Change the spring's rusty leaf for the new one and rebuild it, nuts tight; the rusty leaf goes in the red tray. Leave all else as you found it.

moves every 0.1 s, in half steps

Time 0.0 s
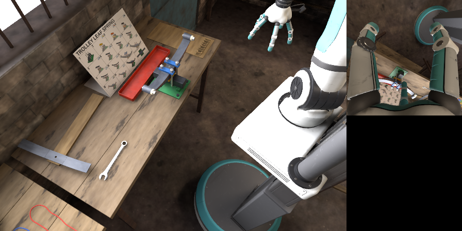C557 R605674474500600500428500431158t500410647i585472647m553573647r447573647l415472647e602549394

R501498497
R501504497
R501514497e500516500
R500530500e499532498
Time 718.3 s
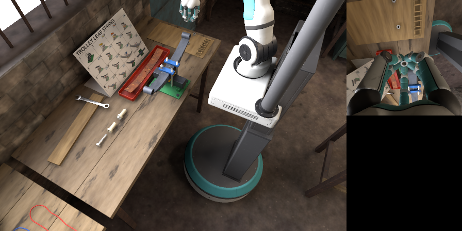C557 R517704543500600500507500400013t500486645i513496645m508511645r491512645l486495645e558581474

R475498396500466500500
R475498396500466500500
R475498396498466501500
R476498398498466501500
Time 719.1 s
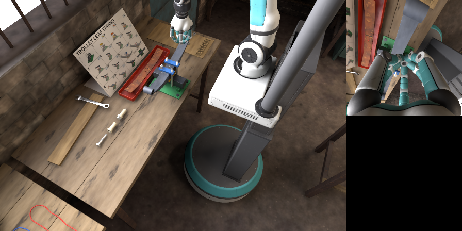C557 R505705498500600501556500417013t500485645i513495645m508511645r491512645l486495645e562573451

R475514403498468501500m493491494r505489494
R480534418498472501500
R483548438498478501500
R491548467498488501500
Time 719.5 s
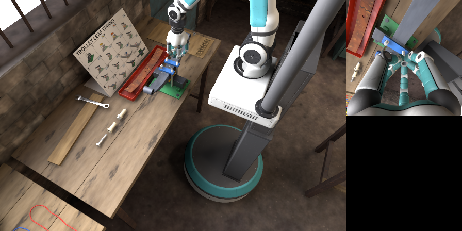C557 R500713481501600501571500429013t500486645i513495645m508512645r491512645l486495645e559573448

R499538490
R503520501
hold
hold
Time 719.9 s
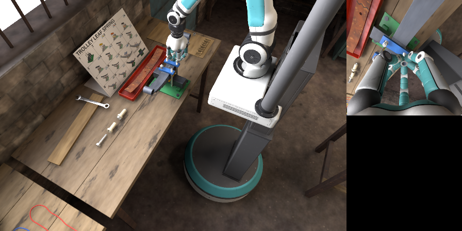C557 R500717481500600500571500430013t500486645i513495645m508512645r491512645l486495645e555574450

hold
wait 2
R503500503
hold
hold
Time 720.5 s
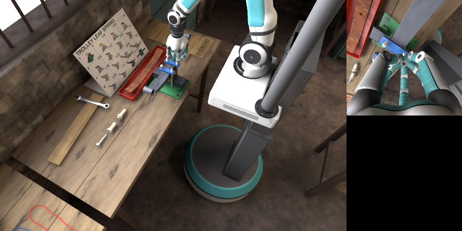C557 R500717481500600500571500430013t500486645i513495645m508512645r491512645l486495645e555574450

hold
R504504499
R506510498
R506512500
R504512501i489503494r505488493l514505491
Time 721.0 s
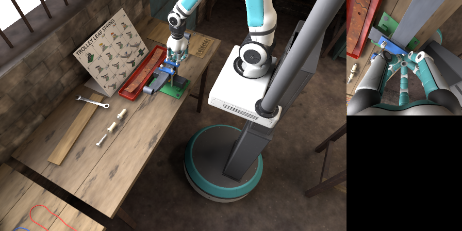C557 R500719481500600500571500430013t500486645i513495645m508512645r491512645l486495645e554575450

R503508501
hold
hold
hold
R503504501
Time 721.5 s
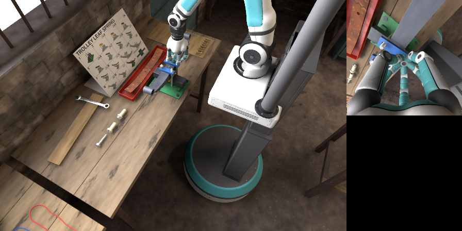C557 R500720481500600500571500430013t500486645i513495645m508512645r491512645l485495645e553575451

R503512501
R503514501
R503510501
R504506501
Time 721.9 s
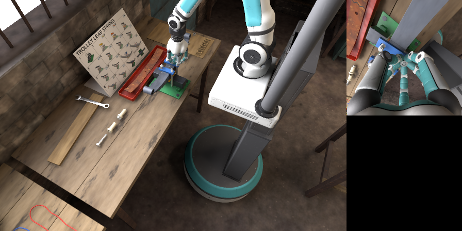C557 R500723481500600500571500430013t500486645i513496645m508512645r491512645l485495645e551576452

hold
R504500501
hold
R504500501500506500500
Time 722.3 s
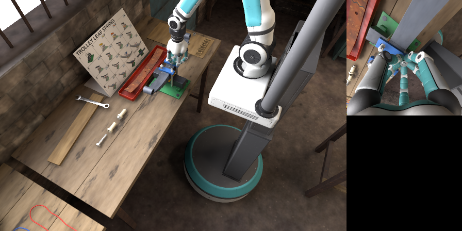C557 R500723481500600500571500429013t500486645i513496645m508512645r491512645l485495645e550576452

R504500501500544500500
R503500501500584500500
R503500501500600500500m494491494
R503500501500604500500
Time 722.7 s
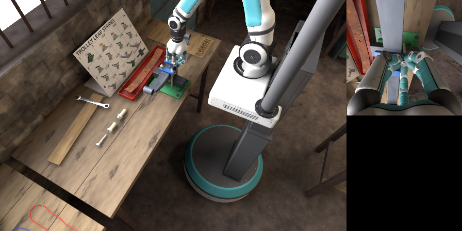C557 R500723481500600500517500401013t500486645i513495645m508512645r491512645l485495645e550576452

R503500501500604500500
R503500501500604500500
R503500501500604500500t499509495m494491495
R503500503500604500500
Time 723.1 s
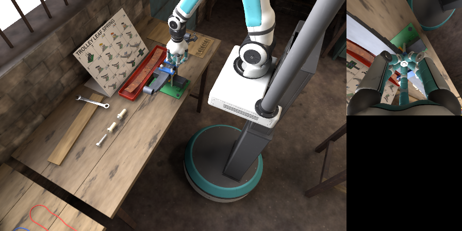C557 R500723481500600500441500419013t500486645i513495645m508512646r491512645l485495645e550576452

R503500503500604500500
R503500501500604500500
R503500501500604500500
R503500503501604502500
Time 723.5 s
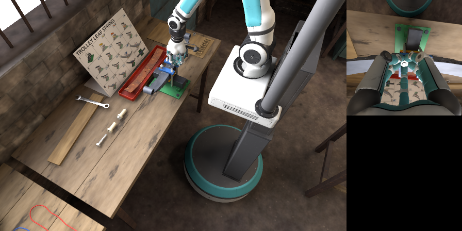C557 R500723481500600500401500485013t500486645i513495645m509512646r491512645l486496645e550576452

R503500503501604502500
R503500503500604500500
R503500503498604501500
R503500503498604501500
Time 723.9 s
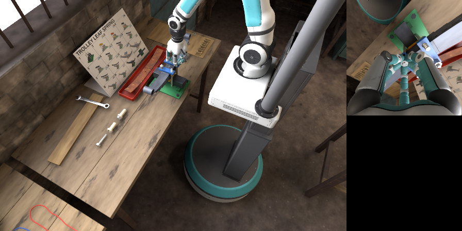C557 R500723481500600500420500560013t500486645i513495645m509511646r491512645l486496645e550576452

R503500503500604500500
R503500501500604500500
R503500501500604500500
R505500502500604500500
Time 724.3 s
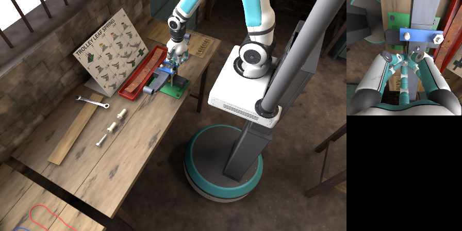C557 R500723481500600500487500599013t500486645i513495645m509511646r491512645l486495645e550576452

R505500502500604500500
R503500501500604500500t499510494i490504494m492492493
R503500501500604500500
R505500502500604500500
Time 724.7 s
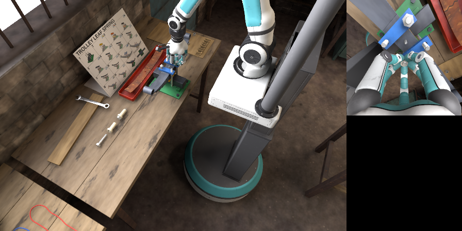C557 R500723481500600500562500579013t500486645i513495645m508511645r491512645l486495645e550576452

R505500502500604500500
R504500501500604500500
R504500501500598500500
R505500502500588500500
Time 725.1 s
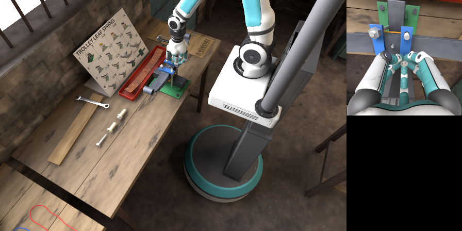C557 R500723481500600500599500515013t500486645i513495645m508511645r491512645l485495645e550576452

R504500501500560500500
R504500501500526500500t499510495m493492495l514504492
Rt499510495l515504491
hold
Rt499509495r505489494l514505492
Rt500505498i495502498m497496498r503495498l507502497
R504500501500498500500t500500499i500500501m500500499r500499500l500501500
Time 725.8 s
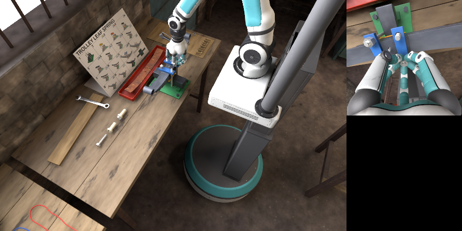C557 R500723481500600500600500495013t500485646i513495645m508511646r491512646l485495645e550576452

R504500501500496500500t500499500i501500500m500501500r500501500l499500500
R503502501500496500500m500501499r499501499
R503502501500496500500t500499500i501500499m501501500l500500499
R503500501500496500500i502499500m501501500r499501500l499500500
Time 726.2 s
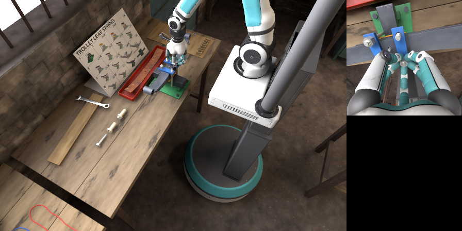C557 R500723481500600500600500497016t500483646i515495646m509513645r490513645l483494646e550576453

R503498501500470500500t500495500i506498500m504505501r497504501l496498500
R503498501500428500500t500493500r497505501l494498500
R503498501500404500500i505499501l494498501
R502498499500398500500t500498501m502503501l497500501
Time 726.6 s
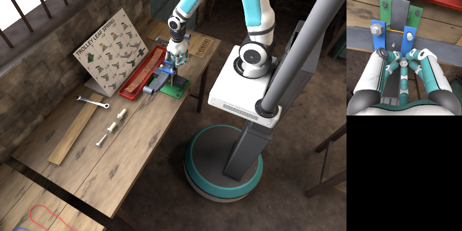C557 R500723481500600500591500542028t500477646i520493646m512517646r487517646l479492646e550576453

R502498499500396500500i502500501
R503498501500396500500
R503498501500396500500l501500500
R503500501498396501500
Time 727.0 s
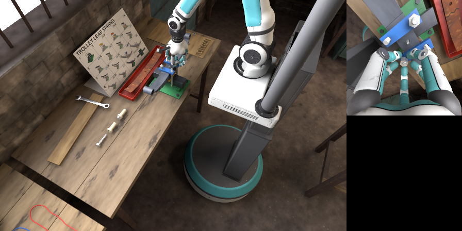C557 R500723481500600501534499594029t500477647i521493646m513519647r487518646l478493646e550576452

R503500501498398501500
R503498501500398500500
R502498499500396500500
R504498499500396500500
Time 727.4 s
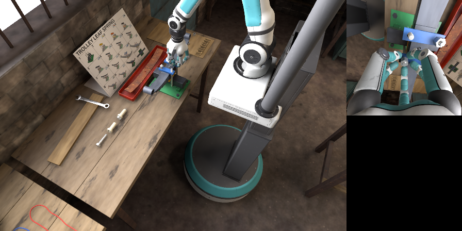C557 R500723481500600500457500590029t500477647i521493647m513519647r487518646l478493646e550576453

R503498501500396500500
R503498501500396500500
R503500501500398500500
R502500499500398500500
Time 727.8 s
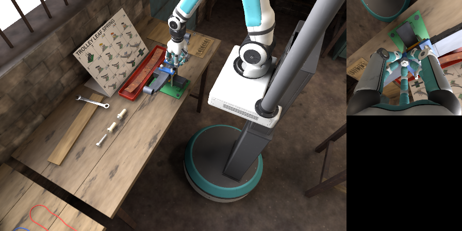C557 R500723481500600500406500533029t500477647i521493647m513519647r487518646l478493646e550576453

R502498499500396500500
R503498501500396500500
R503498501500398500500
R503498501500398500500
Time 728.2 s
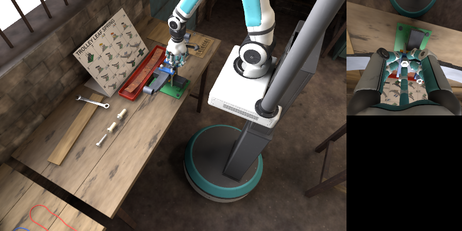C557 R500723481500600500410500456029t500477647i521493647m513519647r487518646l478493646e550576453

R502498499500396500500
R504500499500396500500
R503500501500396500500
R503498501500396500500
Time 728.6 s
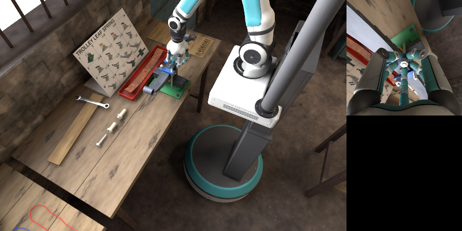C557 R500723481500600500468500405029t500477647i521493647m513519647r487518646l478493646e550577453

R503498501500398500500
R504498499500402500500
R502498499500412500500
R503498501500436500500
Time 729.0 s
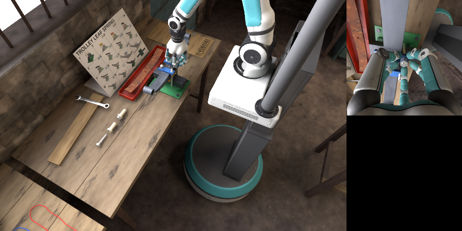C557 R500723481500600500540500408029t500477647i521493647m513519647r487518646l478493646e550576452

R503500501500470500500
hold
hold
hold
Rt500504500i497501500m498497500r501498500l503501500
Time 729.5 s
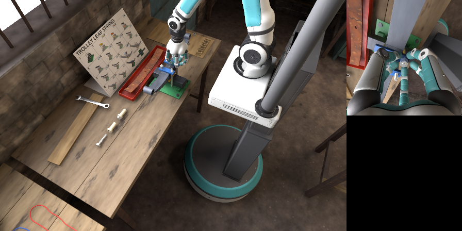C557 R500723481500600500552500415029t500477647i521493647m513519647r487518646l478493646e550577453

R503498501501502502500t500506500i495501500m497496500r502497500l504502500
R503498501501504502500m497495500r502497500l504502500
R503498501498504501500t500505500i495501500m497495500r503496500l505502500
Ri496501500l505501500
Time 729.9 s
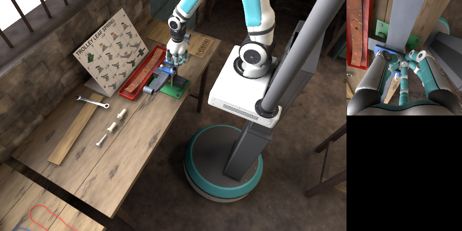C557 R500723481500600500550500413018t500484647i516494647m510514647r489515646l483495647e550576453

R502498499500504500500i497501500r503496500l504501500
Rt500503498i496502498m497496497r502497498l504501498
R504500501500510500500t500506496i492503495m494493494r504494495l508503495
R504500501500546500500t500505497i494502496m495494496r503496496l506502496
